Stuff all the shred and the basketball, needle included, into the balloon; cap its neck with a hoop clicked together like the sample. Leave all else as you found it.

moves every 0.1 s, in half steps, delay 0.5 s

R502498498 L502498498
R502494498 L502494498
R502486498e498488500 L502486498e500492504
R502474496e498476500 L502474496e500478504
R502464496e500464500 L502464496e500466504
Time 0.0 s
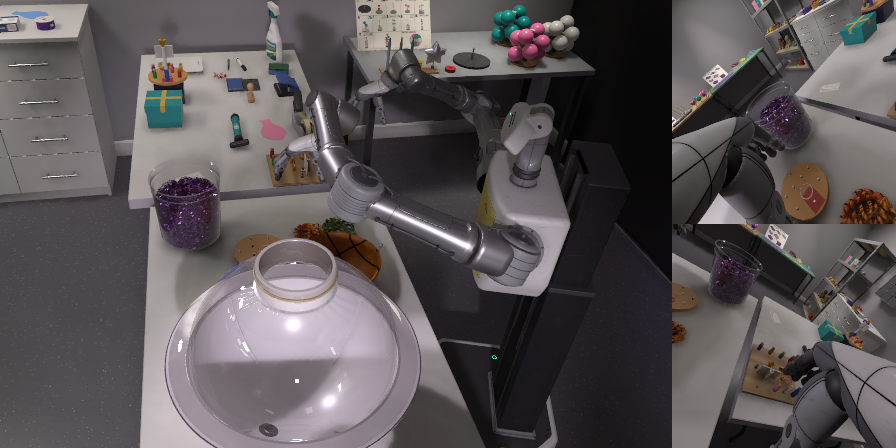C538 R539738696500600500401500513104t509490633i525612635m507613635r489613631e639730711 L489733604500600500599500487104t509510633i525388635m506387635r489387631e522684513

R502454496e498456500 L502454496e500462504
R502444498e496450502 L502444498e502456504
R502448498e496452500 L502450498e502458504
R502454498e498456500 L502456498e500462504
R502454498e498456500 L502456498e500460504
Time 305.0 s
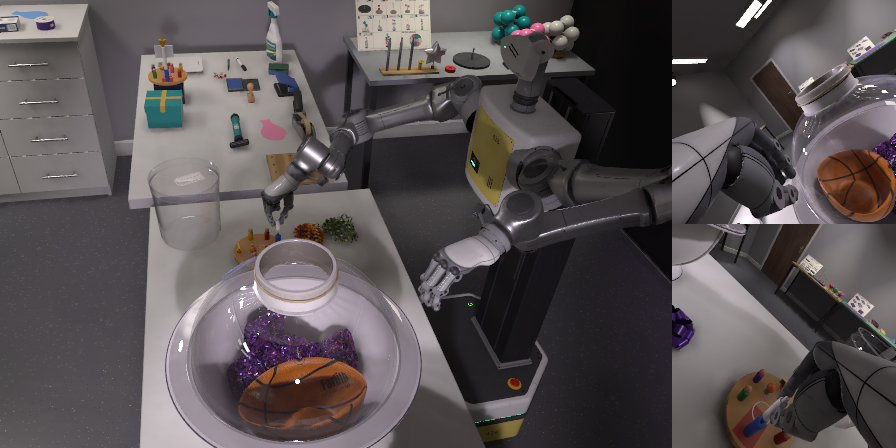C538 R472770596496600498411496454000t517540634i517563636m507549567r489547560e532740689 L557699451465591477576542549008t517462634i525438636m507437635r488436631e683649480

R502510500t505511497
Rt505511497
Rt505511496
Rt505511496
Rt505511496
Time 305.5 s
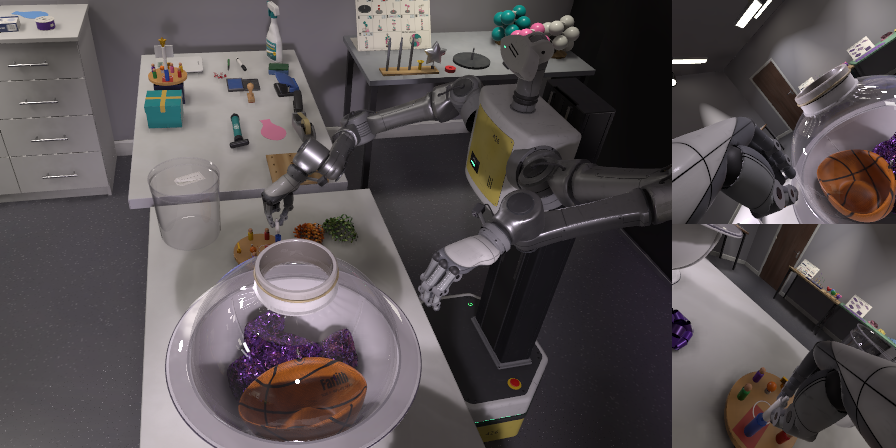C538 R472773597495600493411493455000t517540634i517563635m507549567r489547560e534743691 L557699451465591477576542549008t517462634i525438636m507437635r488436631e683649480

R502500502t505513496i502487495m500499501
R502506502t505515495i502485494
R502514502t505515495i502484494
R500518502t505516495
R502524504t505519493i503481493
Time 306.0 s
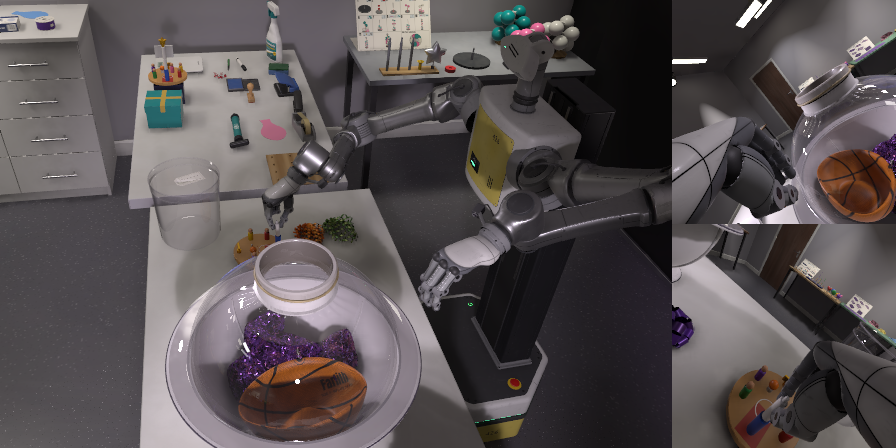C538 R472774597496600493411493455000t517540634i517563635m507549567r489547560e534743691 L557699451465591477576542549008t517462634i525438636m507437635r488436631e683649480

R502528504t505523491i504478491
R500528502t506526489i505475489
R500528502t503529487i505471486
Rt504532485i507469484
Rt504533484i507467483
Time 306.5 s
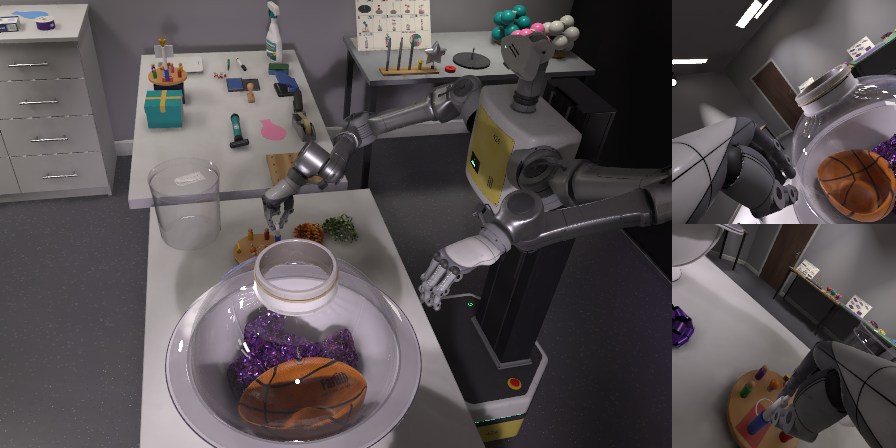C538 R471776597495600493411492455000t517540634i517562635m507548568r489547560e535744691 L558699451465591477576542549008t517462634i525438636m507437635r488436631e683649479

Rt504533484
R500524502t504533484
R500514502t504533484
R500502502t504533484
R500496502t504533484
R502492502t504533484
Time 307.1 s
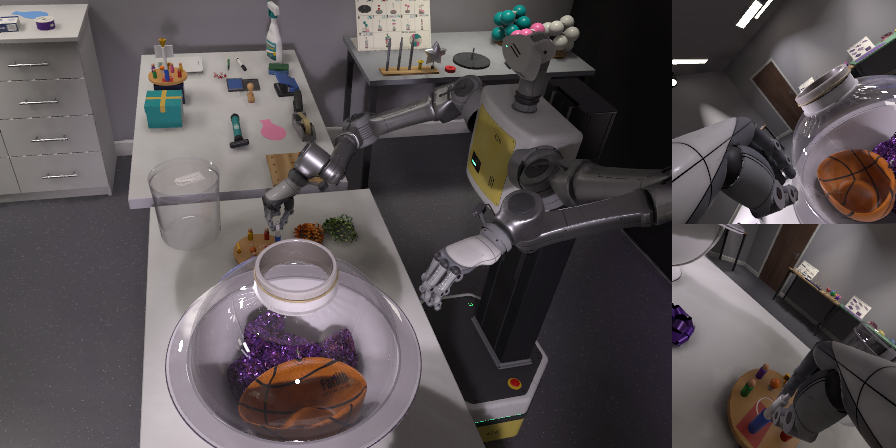C538 R472776597494600492411492455000t517541633i517562635m507548568r489547560e535745691 L558699451465591477576542549008t517462634i525438636m507437635r488436631e682649479

R504492502t504534484
Rt504531486i506470485
Rt502523491i504477490m500501499r500500499
Rt501514495i503485494
Rt501515495i502484494
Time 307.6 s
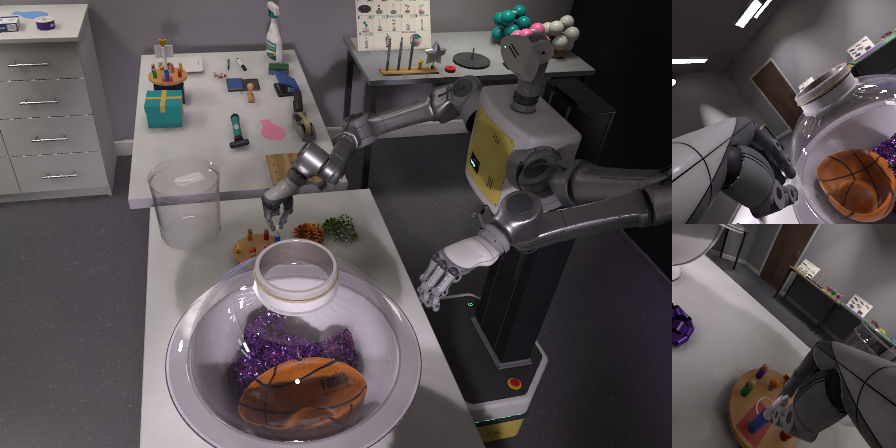C538 R471776597496600493411493455000t517541634i517562635m507548568r489547560e535744691 L557699451465591477576542549008t517462634i525438636m507437635r488436631e683649479

Rt502515495
Rt501512496i501488496
R502500502t500504499i501496499
R502504502t500500499i501500500
Rt500499500i501501500
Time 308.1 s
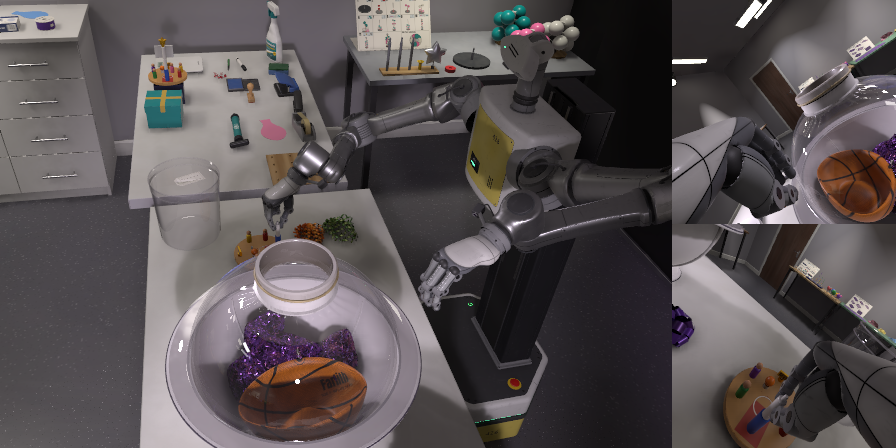C538 R472775597495600493411493455000t517540634i519562635m507549567r489547559e535744691 L557699451465591477576542549008t517462634i525438636m507437635r488436631e683649480

hold
Rt500499500i500501500
Rt500498500i500503500
Rt499493500i499507500m500499504r500499503
Rt499492500i499507500m500499506r500498505
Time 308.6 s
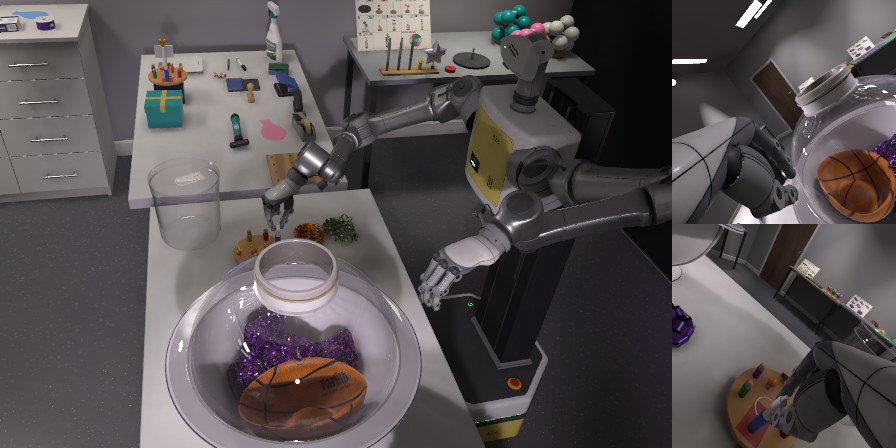C538 R472776597495600493411493455003t516538634i519564636m507549567r489547559e535744691 L557699451465591477576542549008t517462634i525438636m507437635r488436631e683649480

Rt499494500i498505500m500499506r500498505
Rm499500507r500499506
R502492504m499500506r500499506
R501458510t499497500i499502500m500500502r500499506e487472509
R504426522500502500500m500500502
R511436555500504500500t500498500m500500502
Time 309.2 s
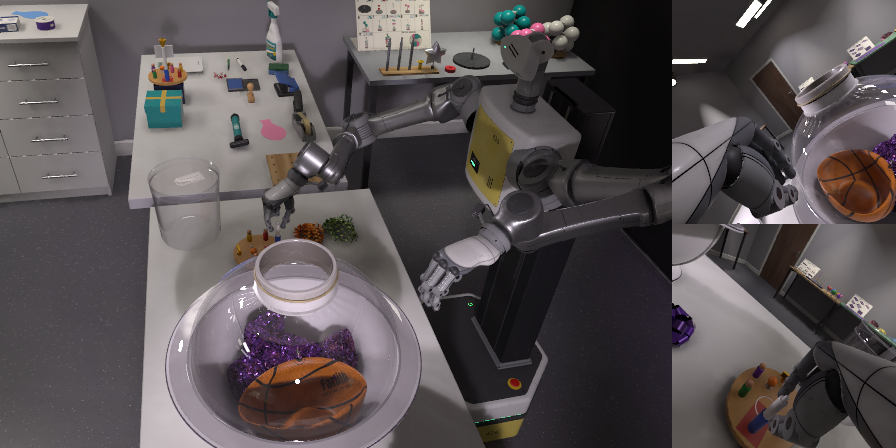C538 R472776597495600493411493455013t515530634i518571636m507548572r489545564e535744691 L557699451465591477576542549008t517462634i525438636m507437635r488436631e683649480

R517470588502506500500m500499503
R519492606502508498500m500500502
R519498610500508498500m500500501
R519502608500508498500
R519502608502508498500
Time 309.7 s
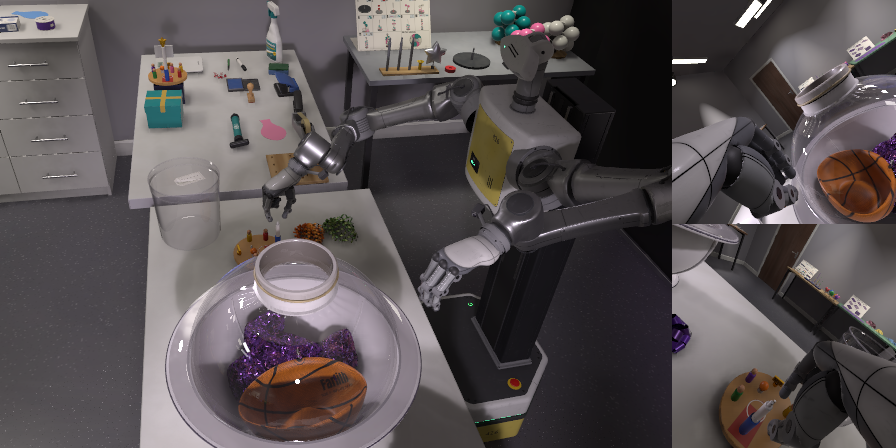C538 R473765602495600493411492456017t515527634i516574636m507548578r489544571e533739696 L557699451465591477576542549008t517462634i525438636m507437635r488436631e683649480

R521500608502508498500e549474583
R521500608502508498500e551470581
R519500608502508498500e556468577
R519500608502510498500e558466573
R519498606502510498500
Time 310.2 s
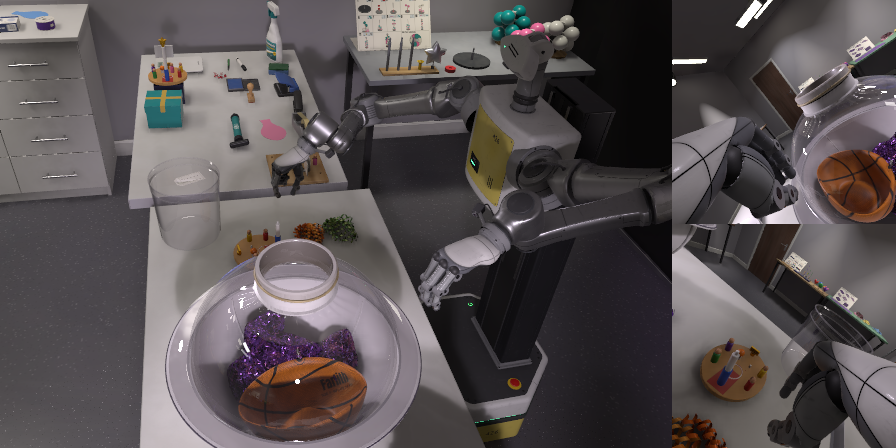C538 R477765630495600494408493462017t515527634i516574636m507547580r489544571e545737719 L557699451465591477576542549008t517462634i525438636m507437635r488436631e683649480

R519500606502508498500
R519500606502508500500
R521500606502508500500
R521500606502508498500
R519500606502508498500
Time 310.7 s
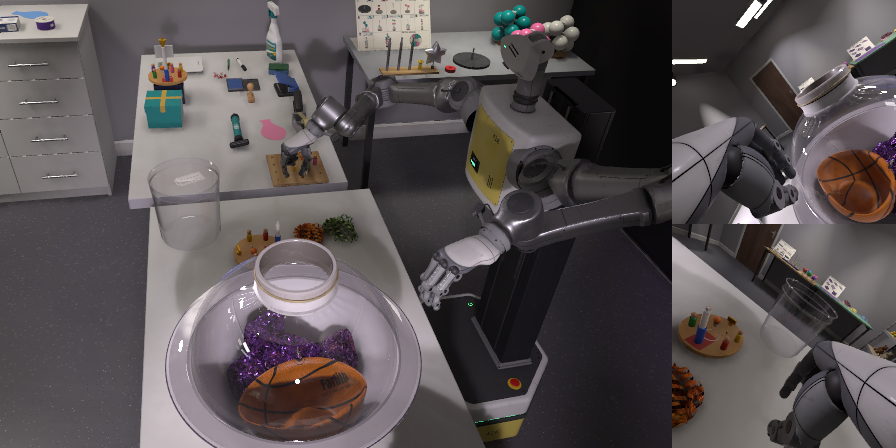C538 R482765658495600496405494470017t515527634i516574636m507547580r489544571e560728740 L557699451465591477576542549008t517462634i525438636m507437635r488436631e683649479

R519500606502508500500
R519504600502508500500
R515520580502506498500
R511538553502504498500
R506538527
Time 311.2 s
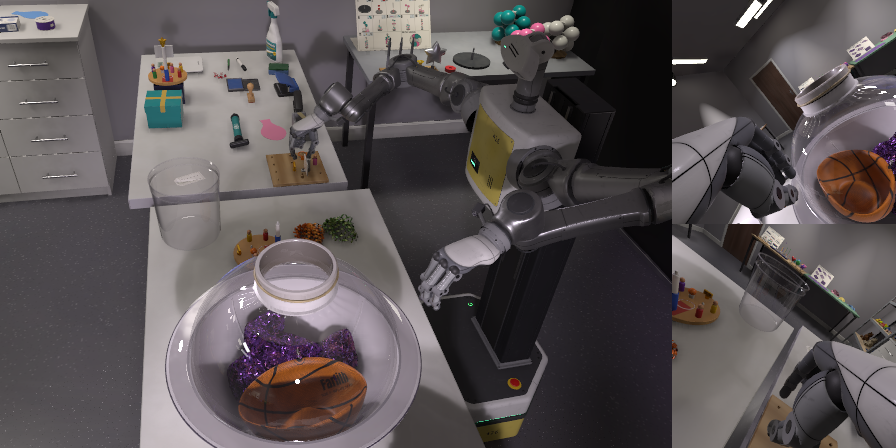C538 R487765686496600498403495476017t515527634i516574636m507547580r489544571e579713755 L557699451465591477576542549008t517462634i525438636m507437635r488436631e683649479

R503528508500502500500
R502514500
hold
hold
hold
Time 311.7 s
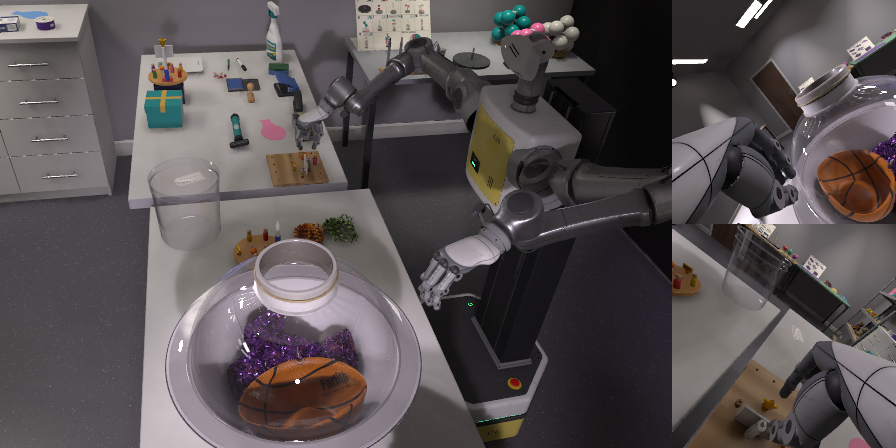C538 R491771703496600499402496481017t515527634i516574636m507547580r489544571e589705759 L557699451465591477576542549008t517462634i525438636m507437635r488436631e683649479

R502518498
R504540498
R504546498
R502540500
R502528500
R502516500
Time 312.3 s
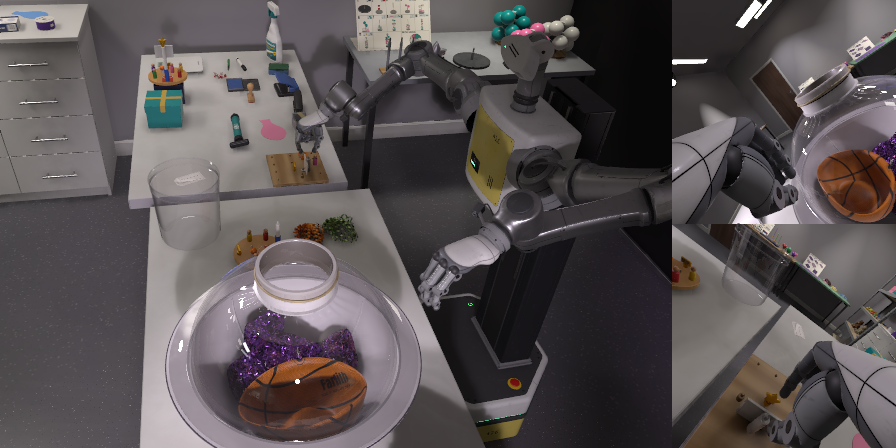C538 R491773703496600499402496481017t515527634i516574636m507547580r489544571e589709759 L557699451465591477576542549008t517462634i525438636m507437635r488436631e683649479

R502506498
hold
R502498500
hold
Rt500501500i500497500
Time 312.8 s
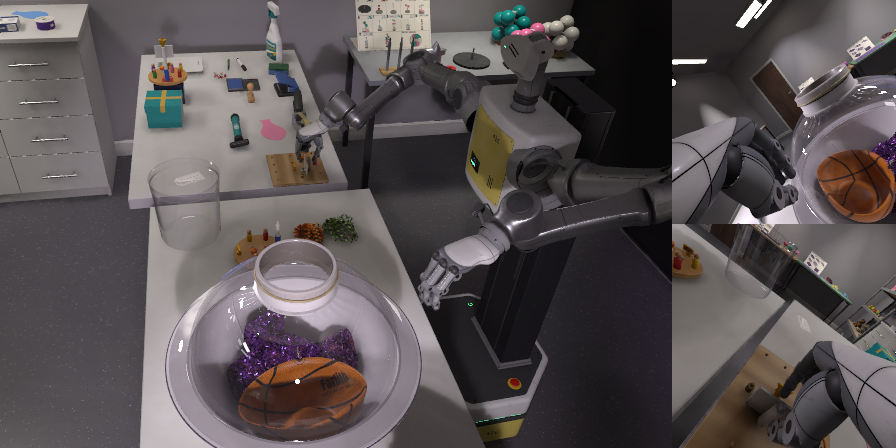C538 R491783703496600499402496481017t515527634i516574636m507547580r489544571e590717758 L557699451465591477576542549008t517462634i525438636m507437635r488436631e683649479

Rt501505500i500494500
Ri500494500
Ri500493499
Rt501503500i501493499
Rt501503500i501494500
Rt500504500i500498500
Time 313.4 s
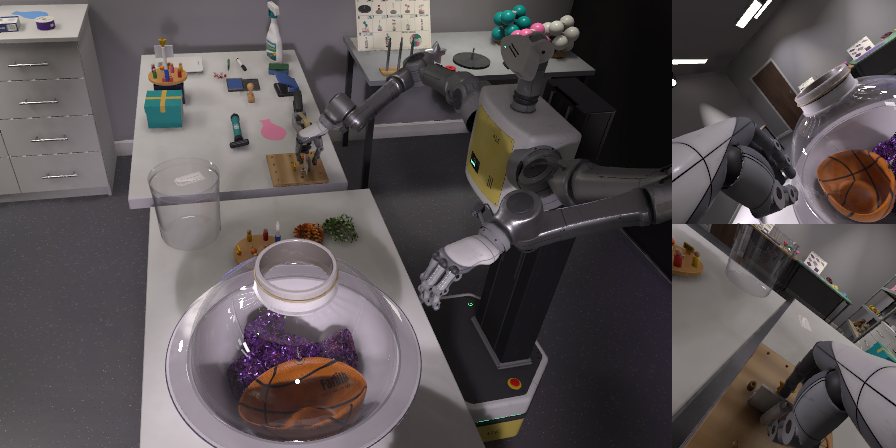C538 R491784703496600499402496481015t515528634i516572636m507547580r489544571e590717758 L557699451465591477576542549008t517462634i525438636m507437635r488436631e683649479

Rt501508498i501493498m500500499r500500499
Rt502517494i503484493m500500496r500500497
Rt502524490i504476489
Rt502523491i504477490m500500497r500500497
Rt502524492i502477490m500500497r500500497
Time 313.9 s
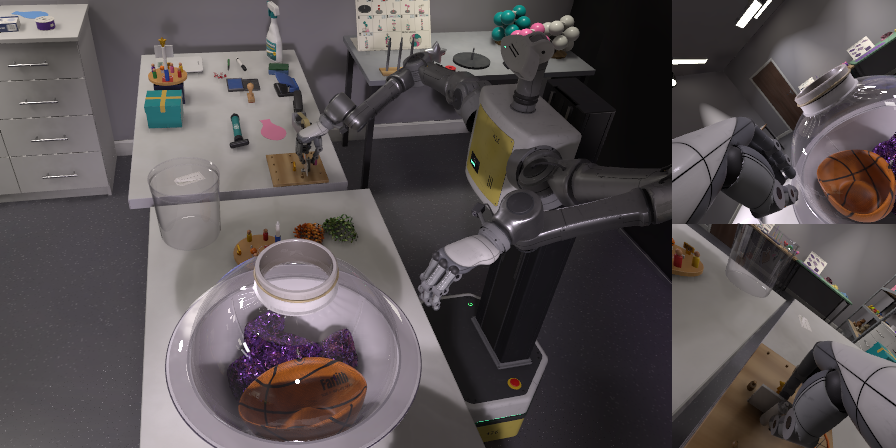C538 R491784703496600499402496481007t516533634i517565636m507547580r489544571e590717758 L557699451465591477576542549008t517462634i525438636m507437635r488436631e683649479

Rt502523492m500500497r500500497
Rt503523492i497477489m500500497r500500497
Rt503523492i494477489m500500497r500501497
R502496500t503516495i493483493m500500497r500501497
R502482500t503510498i498490497m500500497r500501497
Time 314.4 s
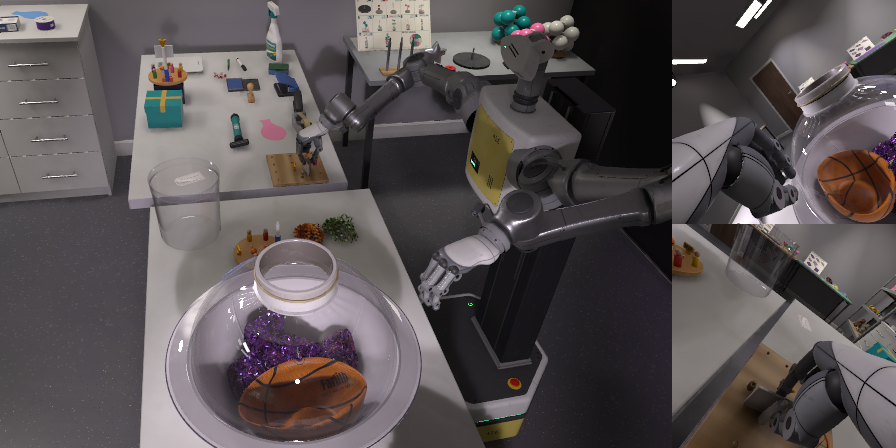C538 R491784703496600499402496481004t516535633i525563635m507548575r489544567e590717758 L557699451465591477576542549008t517462634i525438636m507437635r488436631e683649479

R502462500t504511497i502491497m500500497e494464503
R500430496t504512497i502490497m500501497r500501498e490436505
R499406486500498500500t504513496i502489496
R494410455t504514496i502487495r499502499
R488432425500498500500t504514496i502486495
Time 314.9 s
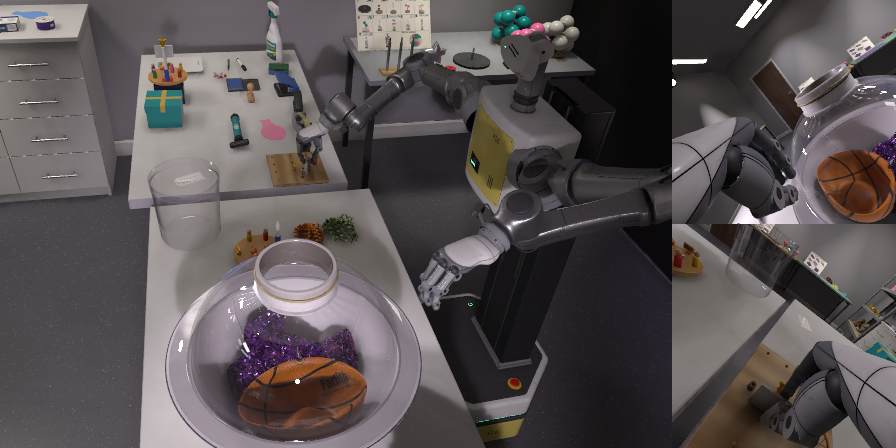C538 R491783703496600499402496481005t516534634i517563635m507548571r489545562e590716758 L557699451465591477576542549008t517462634i525438636m507437635r488436631e683649479

R484460404500498500500t504516495i502484494
R481476396500496500500t505519494i503482493
R481482390t505521493i504479492
R483482392500498500500t505524491i504477490
R483482390500498500500
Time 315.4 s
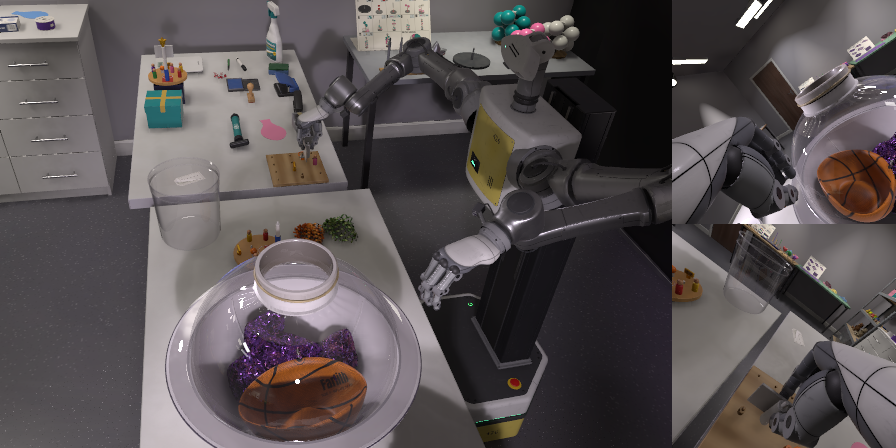C538 R489764694496600499402496480005t516534634i517564635m507549568r489547560e584706757 L557699451465591477576542549008t517462634i525438636m507437635r488436631e683649479

R483482390500496500500
R481482390
R483484392498496502500
R483484392
R483482394
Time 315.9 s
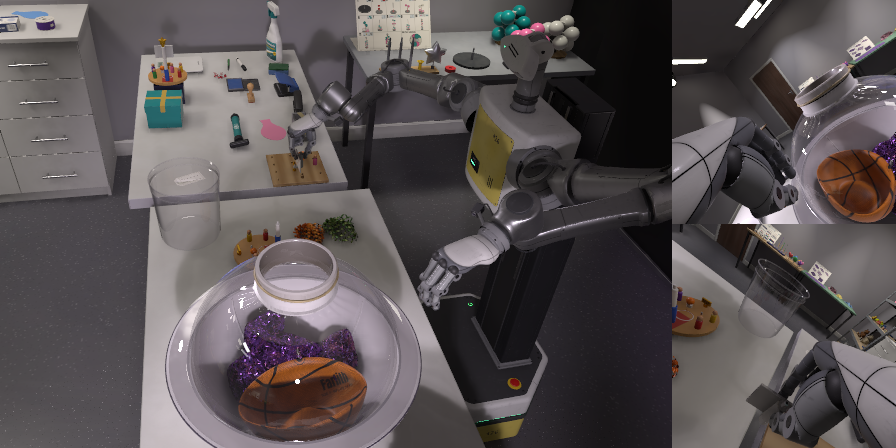C538 R484759666496600499402496478005t516535634i518563635m507549568r488547560e563722744 L557699451465591477576542549008t517462634i525438636m507437635r488436631e683649479

R483482392500498500500e434506406
R483484392500496500500
R481482394
R483482394500496502500
R483482394
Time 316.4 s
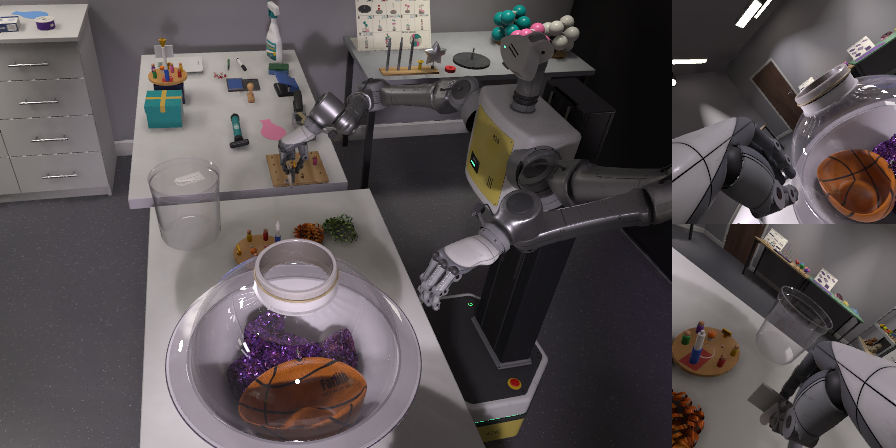C538 R479755637496600499403496476004t516535634i517563635m507549568r488547560e543730722 L557699451465591477576542549008t517462634i525438636m507437635r488436631e683649479

R483488398
R487510419498498502500
R493532445
R496536476
R498528496e502510496
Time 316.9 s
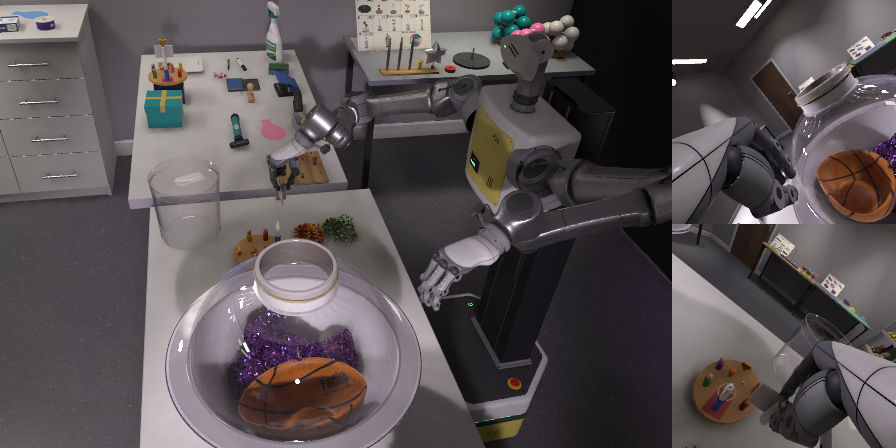C538 R473751609497600499404496473004t516535634i517563635m507549568r488547560e529729696 L557699451465591477576542549008t517462634i525438636m507437635r488436631e683649479

R502516504
hold
hold
hold
R500502504500498498500
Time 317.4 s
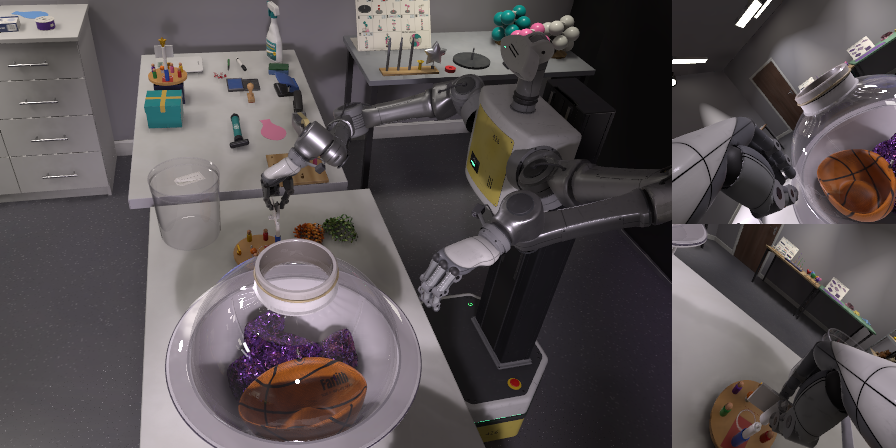C538 R471757595496600499404496472004t516535634i517563635m507549568r488547560e527732684 L557699451465591477576542549008t517462634i525438636m507437635r488436631e683649480

R499508508500496496500
R499510508500496498500
R502510504
R502510502
R502510502
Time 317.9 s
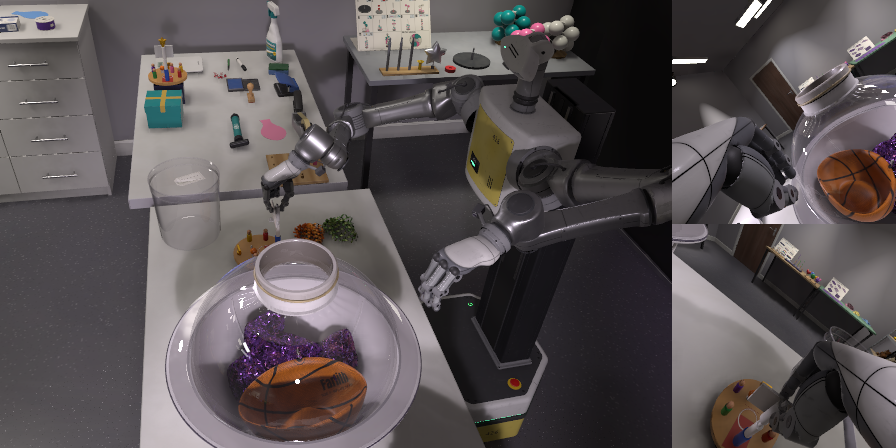C538 R471758596496600499404496472004t516535634i517563635m507549568r488547560e527732685 L557699451465591477576542549008t517462634i525438636m507437635r488436631e683649480

hold
hold
hold
R502506502t506531487i506469485
R502512502t506533485i506468483
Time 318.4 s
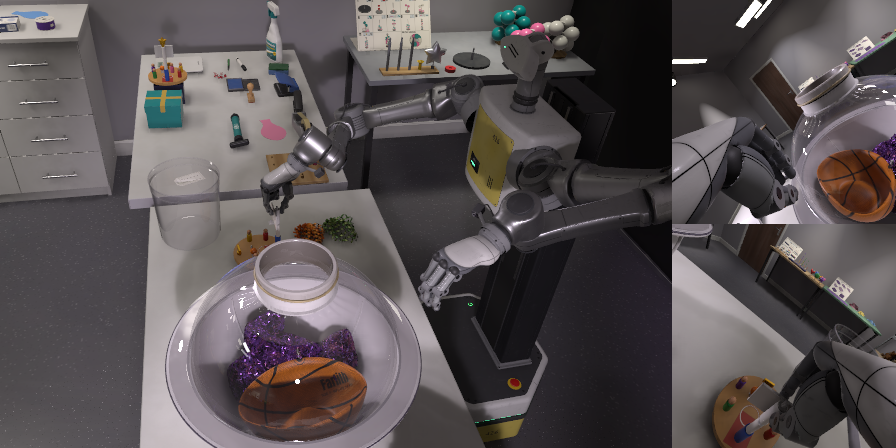C538 R471761596497600499405497470004t516535634i517563635m507549568r488547560e528733686 L557699451465591477576542549008t517462634i525438636m507437635r488436631e683649480

R502516502t507534485i507466483
R502520502
R500524502
R500526502
R500526502t504535484
Rt504534485
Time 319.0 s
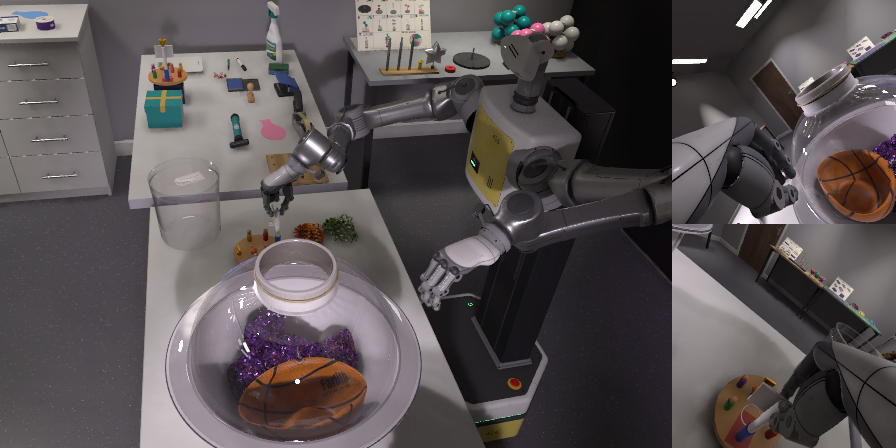C538 R471762596497600499405497470004t516536634i517563635m507549568r488547560e528734686 L557699451465591477576542549008t517462634i525438636m507437635r488436631e683649480

R500526504t504534485
Rt504535485
R500524502t504535485
R500512502t504535485
R500500504t504535485
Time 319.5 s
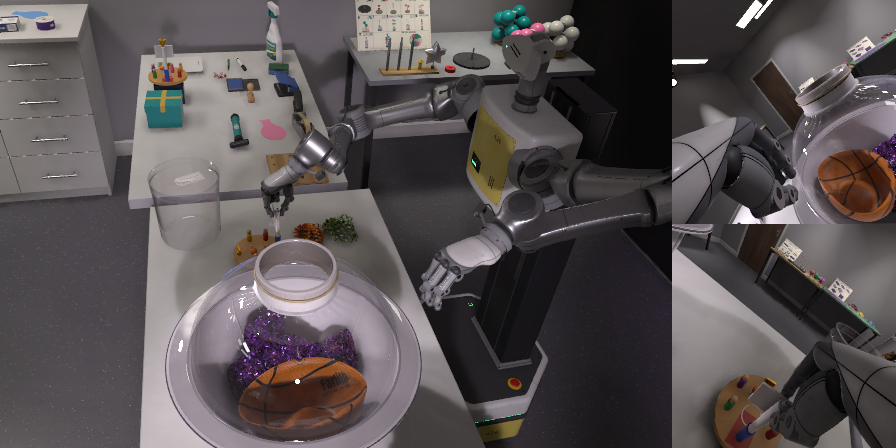C538 R471763596496600498405496470004t516535634i517563635m507549568r488547560e529735686 L558699451465591477576542549008t517462634i525438636m507437635r488436631e682649479

R500494502t504535484
R502490502t504535484
R504490502t504535484
Rt504535484i507466482
Rt504535484
Rt504535484
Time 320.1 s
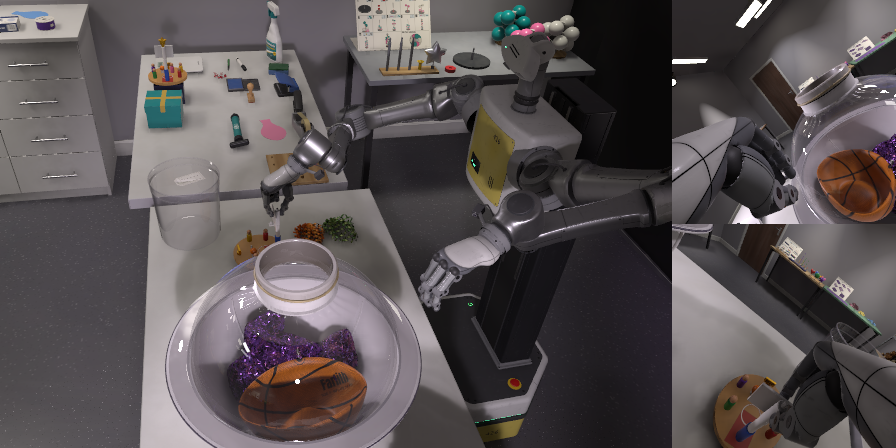C538 R471762596497600499405497470004t516535634i517563635m507549568r488547560e528734685 L557699451465591477576542549008t517462634i525438636m507437635r488436631e682649479

Rt503531487i506469484
R502500502t501515496i502485495
R502504502t500499500i499500500
R502504502i500501500
hold
Rt500500499i500501500
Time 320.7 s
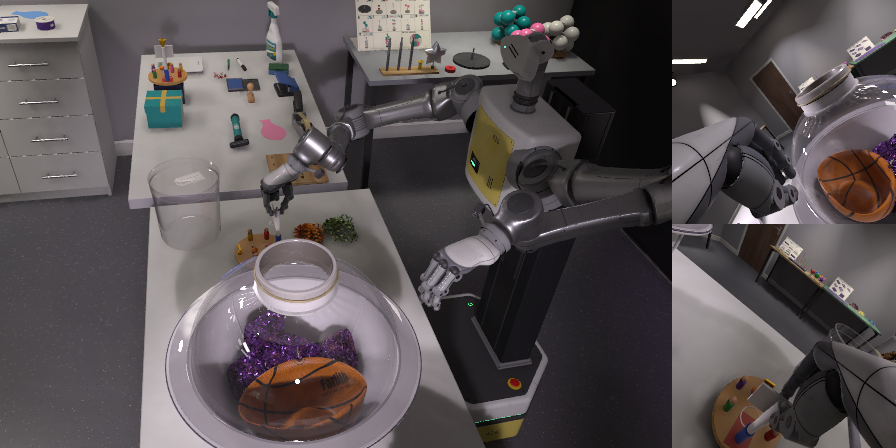C538 R471761596497600499405497470004t516535634i517563635m507549568r488547560e528734685 L557699451465591477576542549008t517462634i525438636m507437635r488436631e683649480

Rt500499500i500501500
Rt499496500i499506500m500499502r500499502
Rt499493500i499509500m500500502r501498506
Rt499495500m500499507r501497507
Rt500498500m500499505r501498507
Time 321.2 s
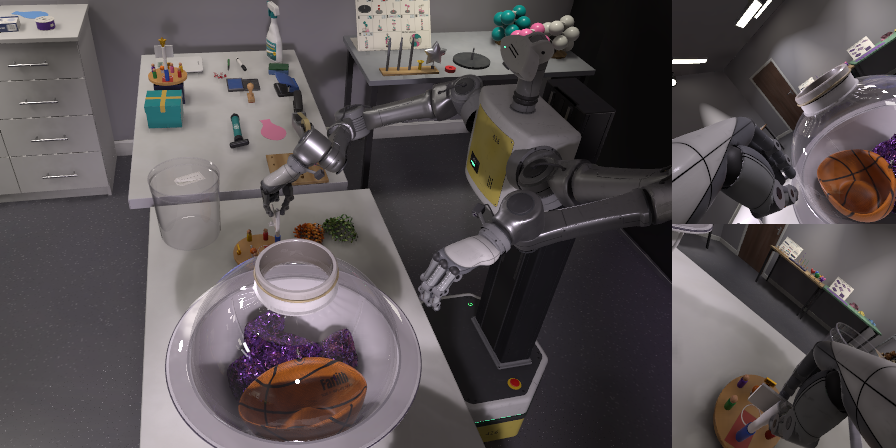C538 R471762596497600499405497470009t516532634i517565636m507549568r488547560e528734686 L557699451465591477576542549008t517462634i525438636m507437635r488436631e683649480

Rt500502500i500498500m500499510r500499506
R503470510t500503500i500497499
R504430520t500509499i501490498m500500504r500500501
R508434551498502500500t500501500i500499500m499500502r500500501
R511474585496506498500t500503500i500497500m499500500e516486574
R513506609494506497500t500498501i500503501m500500501
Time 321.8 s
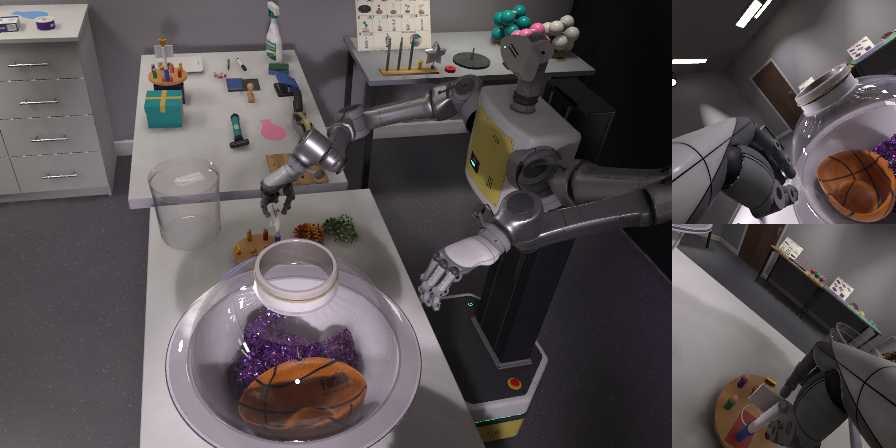C538 R471762596497600499405497470017t515527634i516574636m507547575r490544569e528734686 L557699451465591477576542549008t517462634i525438636m507437635r488436631e683649480

R512514615494506499500i500502500
R514518614496506500500
R515516610496506498500
R514516612494506497500
R512516611494506497500
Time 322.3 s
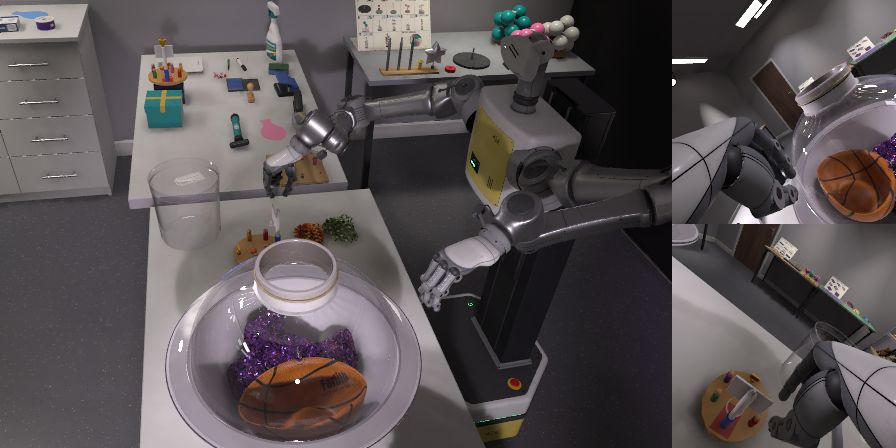C538 R473753612497600496404497473010t515532634i517569635m507547580r489544571e531730700 L557699451465591477576542549008t517462634i525438636m507437635r488436631e683649480

R512516611496506500500
R512516611496506500500e567474582
R514516612494506497500e573470581
R514514612494506497500e574468573
R515516610494506499500
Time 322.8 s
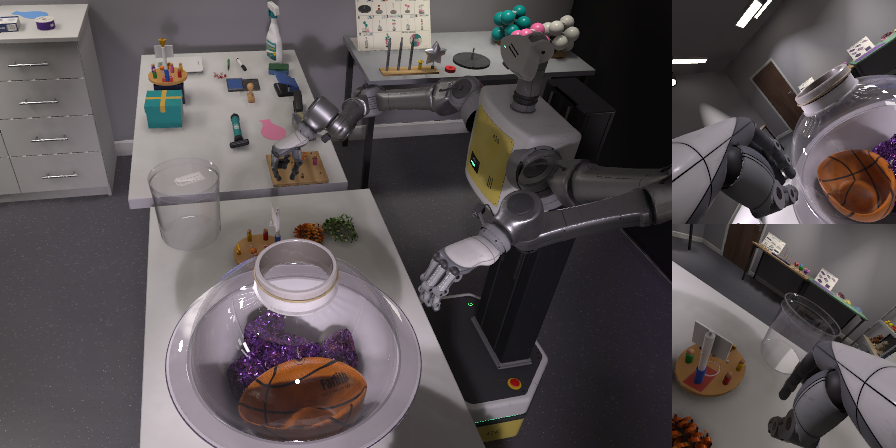C538 R476757640498600491402496478012t515530635i517571635m507547581r489544571e547731725 L557699451465591477576542549008t517462634i525438636m507437635r488436631e683649480

R513516609496506500500
R513516609496506500500
R514516612494506499500
R514516612494506499500
R515516610496506500500
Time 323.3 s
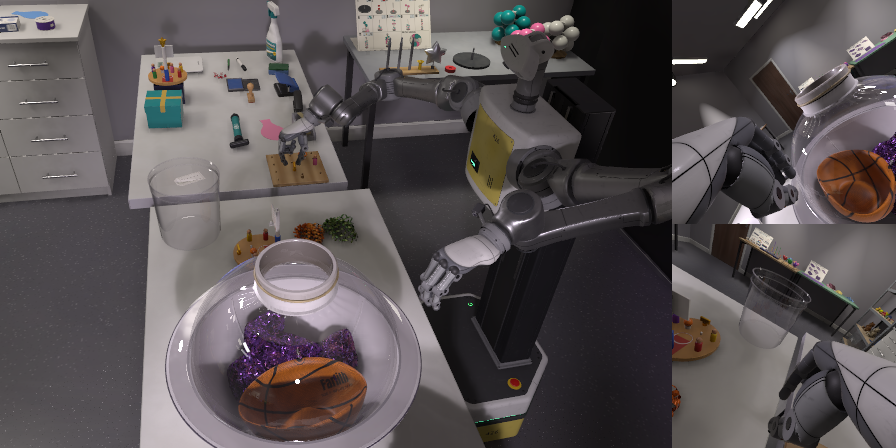C538 R480762669498599487401496484012t515530635i517571635m507547581r489544571e566724745 L557699451465591477576542549008t517462634i525438636m507437635r488436631e683649479

R515516610496506500500
R515516610496506498500
R512526591496504498500
R509542563496504500500
R505546535
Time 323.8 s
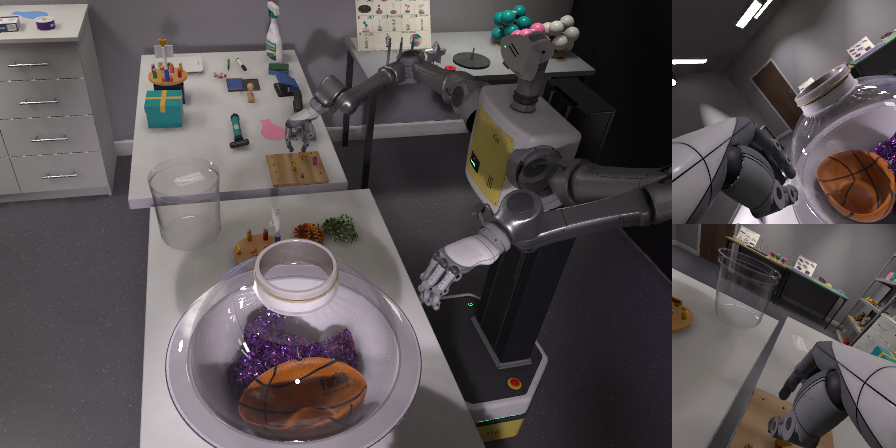C538 R483766698498598482401495489012t515530635i517571635m507547581r489544571e585711757 L557699451465591477576542549008t517462634i525438636m507437635r488436631e683649479

R503534514
R502518502
hold
hold
hold
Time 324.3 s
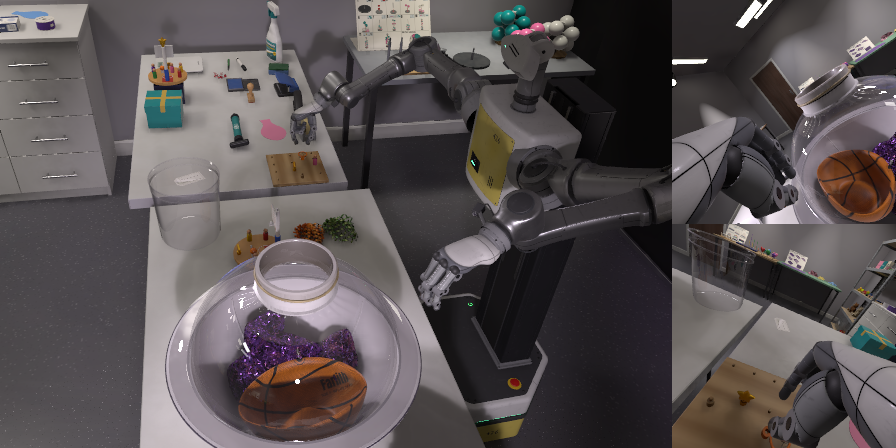C538 R485775718498598478400496492012t515530635i517571635m507547581r489544571e593705760 L557699451465591477576542549008t517462634i525438636m507437635r488436631e682649479

hold
R502520500500504500500
R504542500500506500500
R504548500
R502540500
R500528500
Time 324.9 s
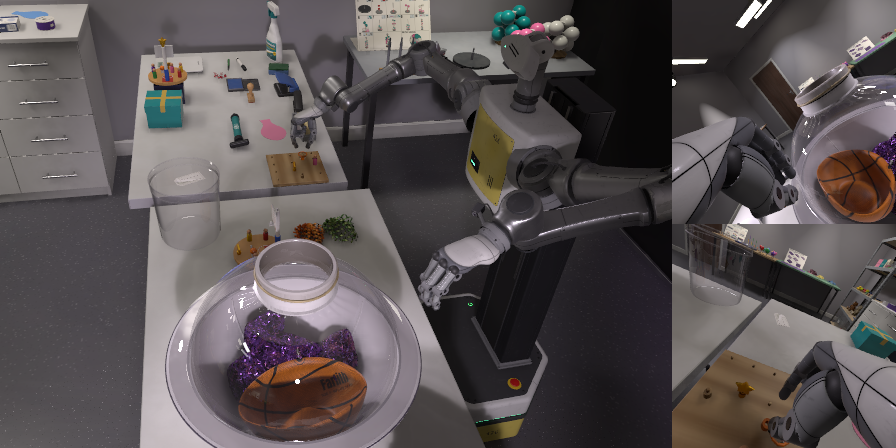C538 R485777718498598479400496493012t515530635i517571635m507547581r489544571e593707760 L557699451465591477576542549008t517462634i525438636m507437635r488436631e682649479

R502518498
hold
R502500500
hold
hold
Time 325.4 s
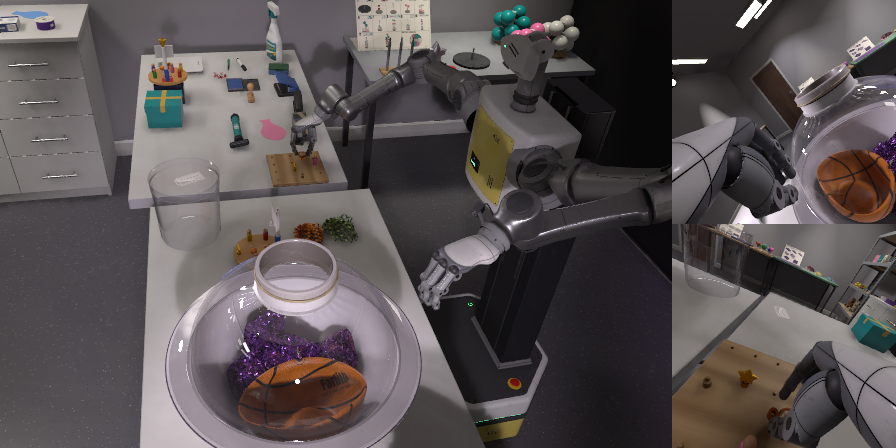C538 R486787718498598479400496495012t515530635i517571635m507547581r489544571e593717759 L557699452465591477576542549008t517462634i525438636m507437635r488436631e682649479

Rt500503500i499500500
Rt501506500i500496500
Rt501506500
Rt501506500i500496500
Rt501505500i500496500
Rt501505500i500496500
Rt501505500i501495500
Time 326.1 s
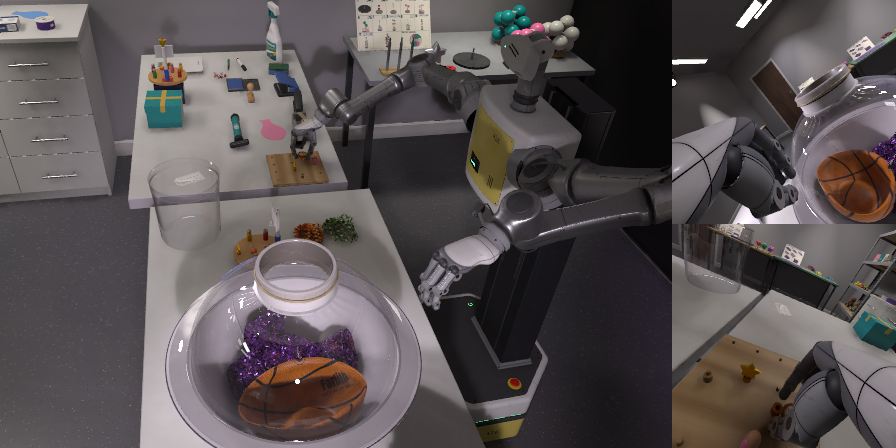C538 R486789718497598479400496495011t515532635i516571635m507547581r489544571e593718759 L557699451465591477576542549008t517462634i525438636m507437635r488436631e682649479

Rt501509497i502492497m500500499r500500499
Rt502518493i503483494m500500497r500500497
Rt503525488i504476489m500500496
Rt503524489r500500497
Rt502524490i504476490m500500497r500500497
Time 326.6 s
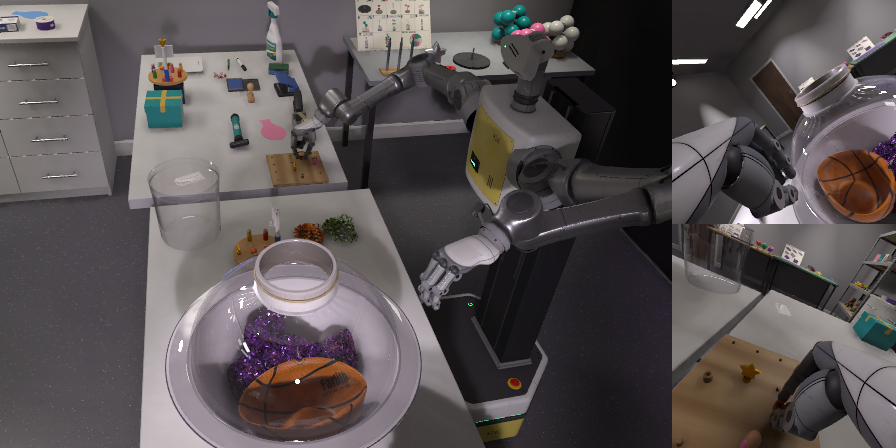C538 R486789718497598479400496495001t517539635i517566636m507547580r489544571e593718759 L557699451465591477576542549008t517462634i525438636m507437635r488436631e682649479

Rt502523490m500500497r500500497
Rt502524490m500500497r500500497
Rt502524490m500500497r500501497
Rt502524490m500500497r500501497
Rt502524490m500500497r500501497
